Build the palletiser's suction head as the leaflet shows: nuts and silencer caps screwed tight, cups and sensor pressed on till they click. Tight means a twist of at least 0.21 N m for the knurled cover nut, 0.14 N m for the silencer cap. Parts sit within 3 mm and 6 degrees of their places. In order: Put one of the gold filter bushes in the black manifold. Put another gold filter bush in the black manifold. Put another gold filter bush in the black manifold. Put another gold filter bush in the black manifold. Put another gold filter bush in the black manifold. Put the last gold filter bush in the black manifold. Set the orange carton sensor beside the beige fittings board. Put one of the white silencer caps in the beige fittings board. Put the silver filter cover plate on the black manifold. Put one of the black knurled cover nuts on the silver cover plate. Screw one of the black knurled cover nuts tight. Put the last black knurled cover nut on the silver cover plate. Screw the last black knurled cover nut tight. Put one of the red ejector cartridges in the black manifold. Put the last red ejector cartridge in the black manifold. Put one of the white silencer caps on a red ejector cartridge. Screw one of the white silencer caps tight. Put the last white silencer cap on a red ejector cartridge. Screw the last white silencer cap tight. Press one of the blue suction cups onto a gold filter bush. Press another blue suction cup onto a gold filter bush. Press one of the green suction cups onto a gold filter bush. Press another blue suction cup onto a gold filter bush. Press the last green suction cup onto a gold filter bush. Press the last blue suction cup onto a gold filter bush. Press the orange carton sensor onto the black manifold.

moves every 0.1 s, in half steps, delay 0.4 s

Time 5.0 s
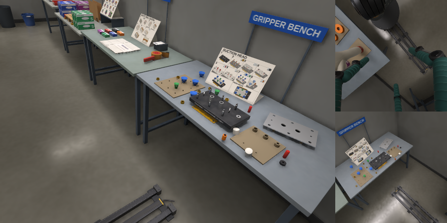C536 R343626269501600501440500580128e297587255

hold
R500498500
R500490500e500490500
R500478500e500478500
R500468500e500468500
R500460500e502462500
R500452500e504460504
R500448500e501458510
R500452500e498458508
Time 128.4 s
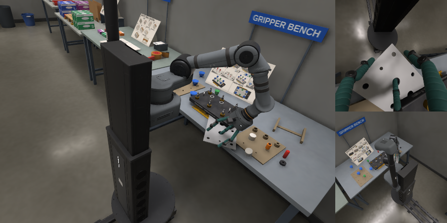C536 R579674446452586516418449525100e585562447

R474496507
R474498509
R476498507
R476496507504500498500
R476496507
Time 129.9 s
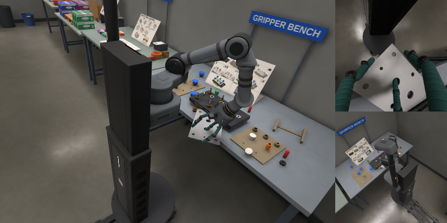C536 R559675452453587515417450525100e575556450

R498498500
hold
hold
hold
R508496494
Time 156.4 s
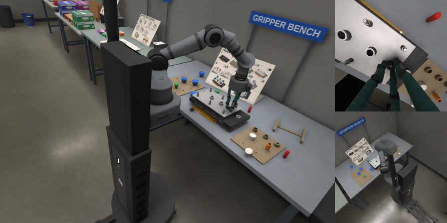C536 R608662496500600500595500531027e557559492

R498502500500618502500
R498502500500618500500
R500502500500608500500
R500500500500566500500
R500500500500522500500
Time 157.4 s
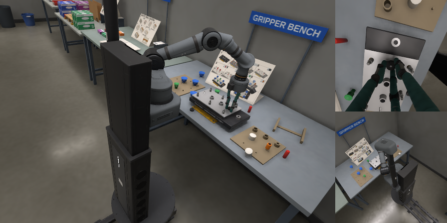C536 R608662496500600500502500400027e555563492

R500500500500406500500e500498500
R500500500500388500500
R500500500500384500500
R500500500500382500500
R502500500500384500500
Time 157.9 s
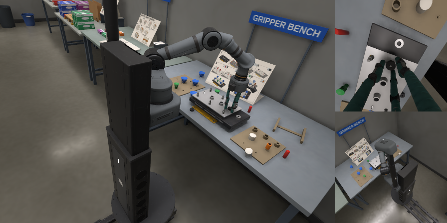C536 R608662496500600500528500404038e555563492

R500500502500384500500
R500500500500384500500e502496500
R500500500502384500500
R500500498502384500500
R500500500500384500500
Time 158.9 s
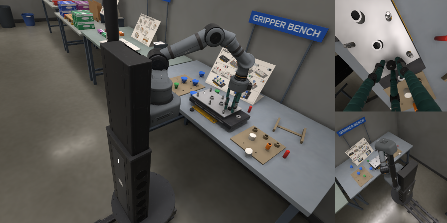C536 R608662496500600500560500580038e557559492

R500500500500384500500
R500498500500384500500
R500498502500386500500
R500502500500384502500e504496500
R500500500500384502500
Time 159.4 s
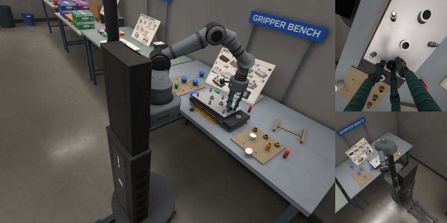C536 R608662496500600500453500588038e558557492

R500500500500384500500
R500500500500384500500
R500500500500382500500
R500500500500384500500e500494500
R500500500500392500486
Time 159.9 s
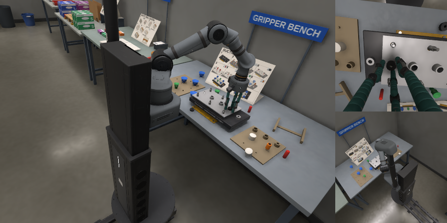C536 R608662496500600500400500498038e560555492

R500500500500434500500
R500500500500486500500
R500500500500546500500
R498500500500594500500
R498500500500614500500
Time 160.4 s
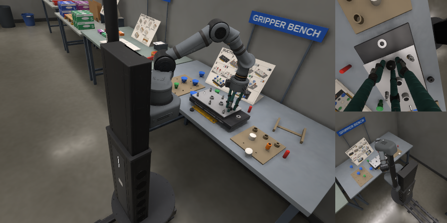C536 R608662496500600500451500413033e562553492

R498500500500618500493e494512502
R498500500500618500504
R500500500500616500500
R500500500502616500500
R500500500502618500500e490510497
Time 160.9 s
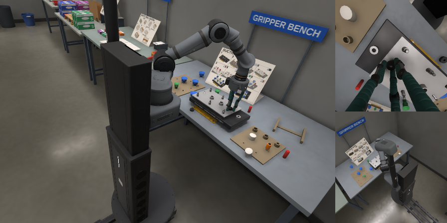C536 R608662496500600500408500461028e561553492

R500500500500616500500
R500500500500616500500
R500500500502616500500
R500500500502616500500
R500500498500616500500
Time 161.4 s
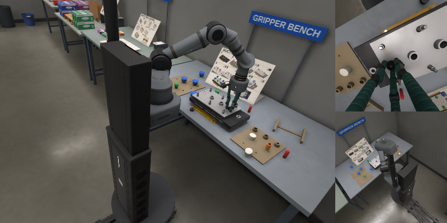C536 R608662496500600500425500566027e559556492

R500500498500616500500
R500500498500616500500
R500502498500618500500
R500502498500618500500
R500502498500618500500
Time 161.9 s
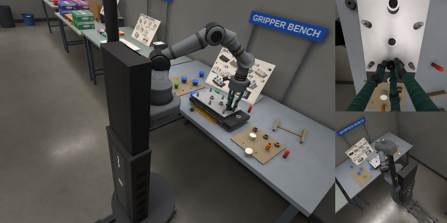C536 R608662497500600500526500597027e558557492

R500502498500616500500
R500502498500616500500
R500502498500616500500
R500502498500616500500
R498502498500618502500
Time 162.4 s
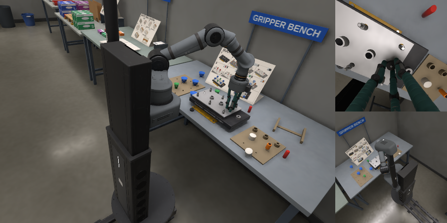C536 R608662497500600500598500519027e557558492

R498502498500616502500
R498502498500616500500
R498502498500608500500
R498502498500568502500
hold
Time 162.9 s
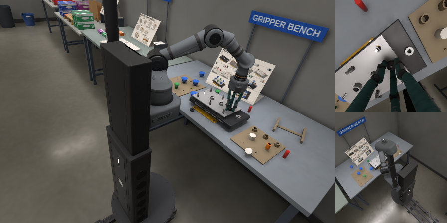C536 R608662497500600500560500420027e557560492

hold
hold
R498502498500500500514
R498502498500490500510
R498500500500448500500
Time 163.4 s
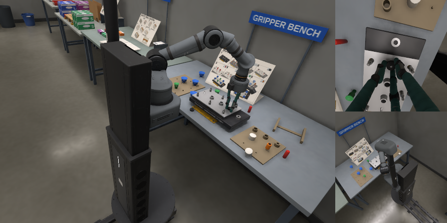C536 R608662496500600500501500400027e556561492

R500498502500406500500
R502500502498386500500
R500500502500382500500
R500500500500382500500
R500500500500384500500
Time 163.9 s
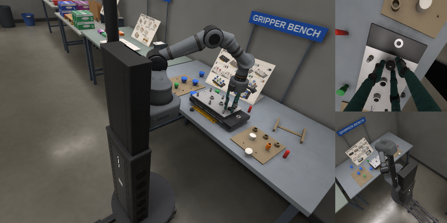C536 R608662496500600500527500404037e556560492

R500500500500384500500e500494500
R500500500500384500500
R500498498500382500500
R502498498502384500500
R500500500502384500500e502496496
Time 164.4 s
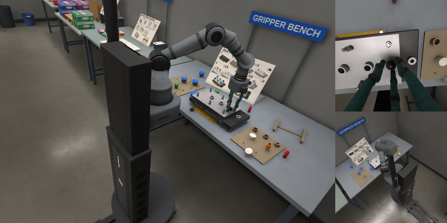C536 R608662496500600499598500482037e558558492

R500502502500382500500
R498500502500384500500
R502498500500384500500
R500500498500382500500
R500500500500384500500
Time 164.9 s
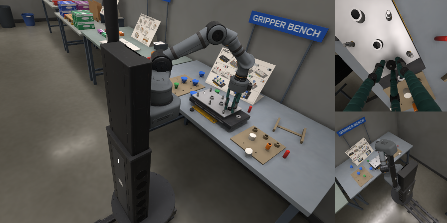C536 R608662496500600500559500581037e559556492

R500500500500386500500
R500500500500384500500e504496500
R500500500500382500500
R498500500500384500500
R500502500500384500500
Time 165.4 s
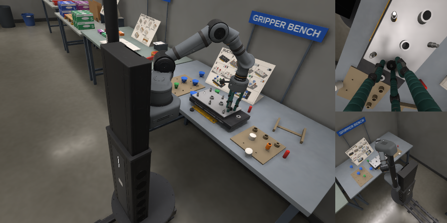C536 R608662496500600500453500588038e561553492

R502500500500384500500
R500500500500382500500e502498500
R500500500500384500500
R498500500500384500500
R500500500500392500486
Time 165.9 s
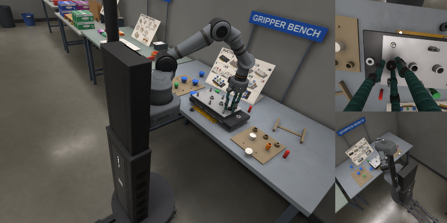C536 R608662496500600501400500496037e563552492

R500500500500432500500
R500500500500486500500
R500500500500546500500
R500500498500594500500
R500500498500616500500
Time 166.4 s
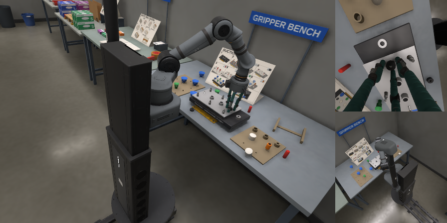C536 R608662496499600500453500412036e564550491

R500500498500618500493e488510501
R500500498500616502504
R498500498500616502500
R498500498500618500500
R498500498500618500500
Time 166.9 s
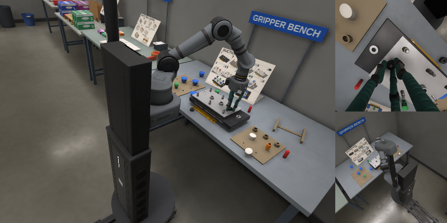C536 R608662497500600500408500460028e564550492

R498500498500616502500
R498500498500616502500e492512500
R498500498500616500500
R498500498500618500500
R498500500500616500500
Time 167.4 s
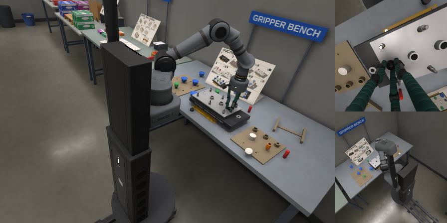C536 R608662497500600500424500564027e562553492

R498500500500616500500
R498500500500618500500
R498500500500618500500
R498500500500616500500
R500500500500616500500
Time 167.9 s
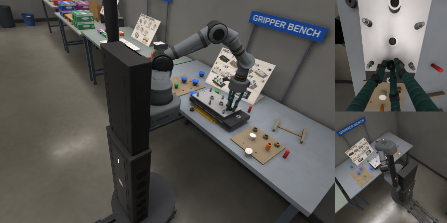C536 R608662496501600500524500597027e560555492

R500500500500616500500
R500500500502618500500
R500500500502616500500
R500500500500616500500
R500500500500618500500
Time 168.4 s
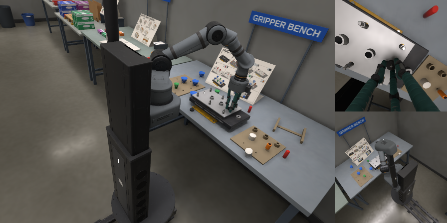C536 R608662496500600499598500521027e559556492

R500500500500618502500
R500500498500616502500
R500500498500610500500
R500500498500568500500
Re492522500
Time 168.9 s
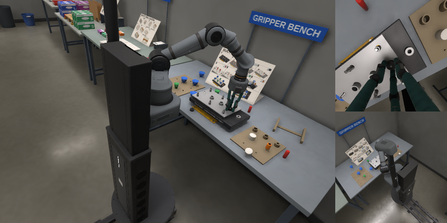C536 R608662496500600500562500421027e558558492

Re492520500
R500500498500500500500
Re496514500
hold
hold
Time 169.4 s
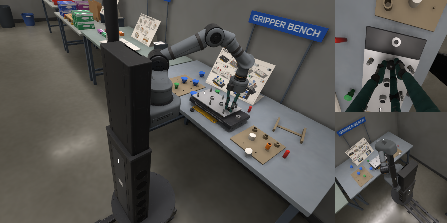C536 R608662497500600500503500400027e557559492

R500500498500500500515
R500500498500492500509
R500500498500452500500
R500500502500408500500e502500504
R500500502500392500500
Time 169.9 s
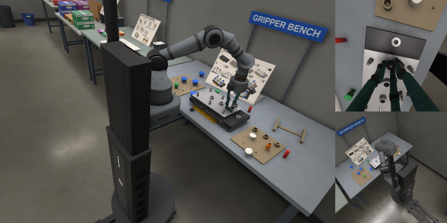C536 R608662497500600500503500400027e557560492

R500500500500390500500
R500500500500388498500
R500500500500388498500
R500500500500390500500
R500500500500390500500
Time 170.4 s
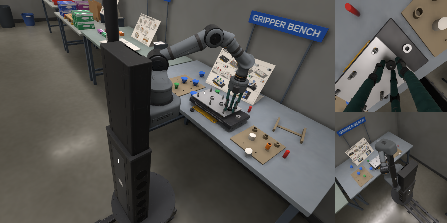C536 R608662496500600500565500424037e557560492

R502500500500388500500e502498500
R502500500500388500500
R498500500500388500500
R500500500500388500500
R500500500500390500500
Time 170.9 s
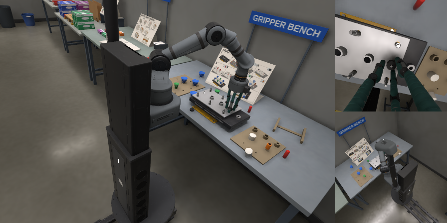C536 R608662496501600500598500520037e558557492

R500500500500388500500
R500500498500388500500
R500500500500390500500e506500500
R500500500500390500500
R498500502500388500500
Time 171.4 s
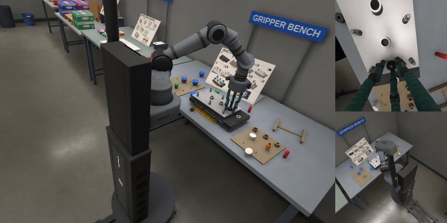C536 R608662496501600500530500595037e560555492

R500500500500388500500
R502500500500390500500
R500500500500390500500
R500500500500396500481e506502500
R500502500500436500500
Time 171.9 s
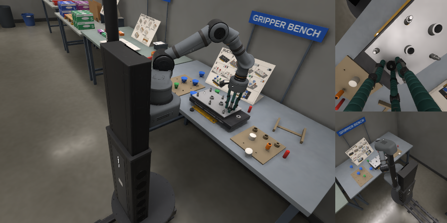C536 R608662496500600500431500572037e561553492

R500500500500486500500
R500500500500542500500
R498500498500588502500
R498500498500606502500
R498500498500608500500
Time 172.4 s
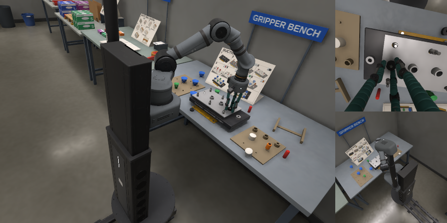C536 R608663497500600500400500500029e562552492

R498500498500608500500
R498500498500606500500
R498500500500608502500e490510501
R498500500500608502500
R498500500500606500500
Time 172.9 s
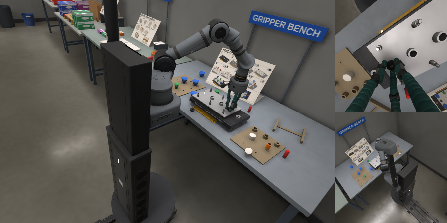C536 R608663496500600500434500575027e561553492

R498500500500606500500
R498500500500606500500
R500500500500608500500
R500500500500608500500
R500500500500608500500
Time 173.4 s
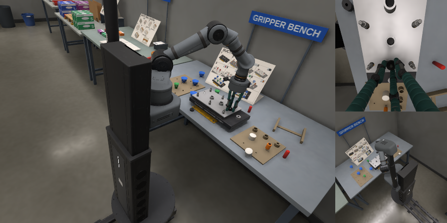C536 R608663496500600500529500596027e560555492

R500500500500608500500
R500502500500602500500e490512501
R500502500500562500500
R500500500500522500500
hold
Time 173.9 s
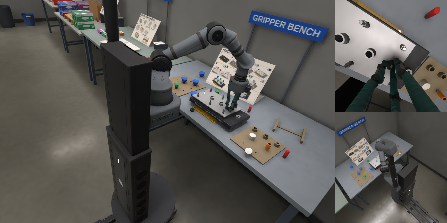C536 R608663496500600500597500524027e559557492

hold
R500500498500502500516
hold
hold
R500502502
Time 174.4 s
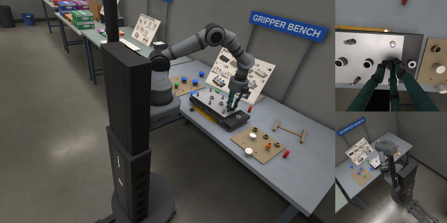C536 R608663496500600500599500488027e558558492

hold
hold
R500492500
R500474500
R494456502
R482446505
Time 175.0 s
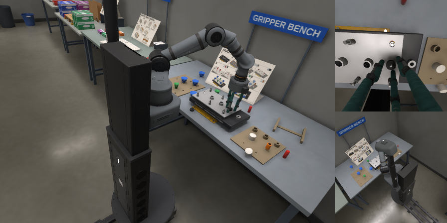C536 R608663496500600500599500487043e558558492

R468450510500482500500
R455466512500450500500
R441484517500430500500
R427498520500424502500
R419508522498422502500
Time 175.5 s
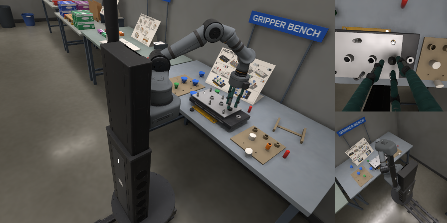C536 R606654497500600500599500487043e554553492

R419510522498422500500
R419510522500422500500e442488505
R417510522500422502500e442486505
R415512523498422502500
R419512522498422502500
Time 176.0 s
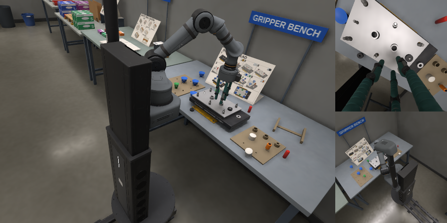C536 R589650502501600500588499547043e540544494

R427516520500424502500
R435526518500424500500
R451534513500442500500
R464542510500472502500
R478546505
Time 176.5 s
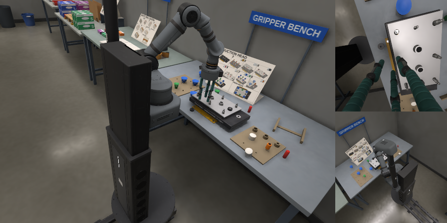C536 R566654508501600500532500595043e525539496

R490546503
R494538502
R498526500
R500516500
hold
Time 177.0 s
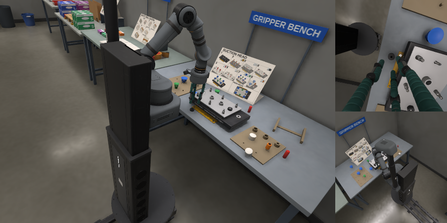C536 R554664511500600500490500600043e522542499

hold
hold
hold
hold
R500516500e502514500
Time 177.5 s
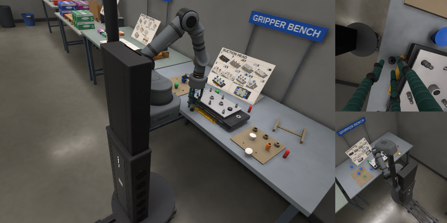C536 R553670512500600500491500600043e525546500

R500532500
R498536500
R500532502
R502524502
R502514502
R502506502
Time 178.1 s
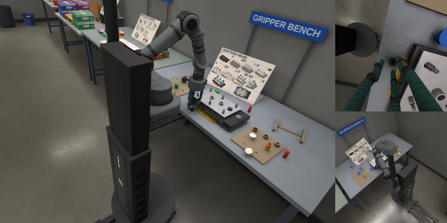C536 R553675512500600500491499600043e527549501

R502502502500500500491
hold
hold
hold
hold
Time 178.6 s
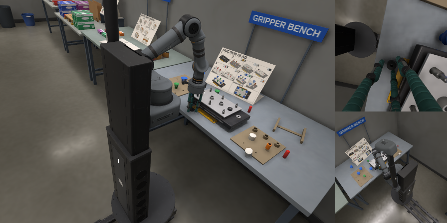C536 R554679512500600500491500600043e529553502

hold
R500500500500500500489
hold
hold
hold
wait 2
